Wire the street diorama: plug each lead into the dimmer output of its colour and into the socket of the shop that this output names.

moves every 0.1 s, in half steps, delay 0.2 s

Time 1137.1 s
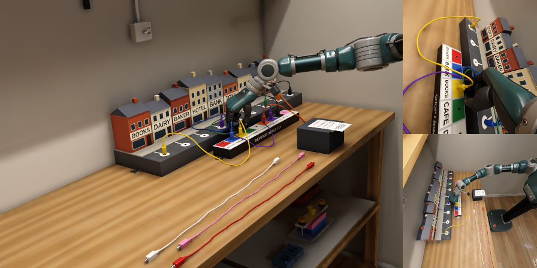C518 R522618629493597523404500471007t515531625i515563626m507543575r490540566l479539559e628561611

Rt500503500i500496500
Rt501505500i501494500
Ri501494500
R500502497t501506500i501493500
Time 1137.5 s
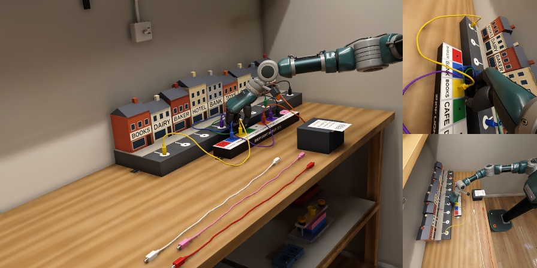C518 R522619629493597524404500471006t514532624i515562626m506543575r490540566l479539559e628561611

Rt501506500i501494500
Ri501493499
Rt501506500i501492498
Rt501507499
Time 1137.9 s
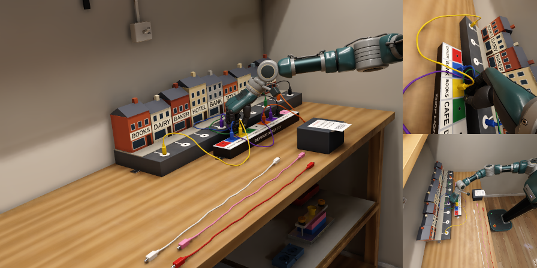C518 R522618629493597524404500471000t514537625i516555626m506543575r490540566l479539559e628561610

Rt501508499
hold
Rt501506499i501498499
Rt501508497i501493498m500500498r500500498l500500499
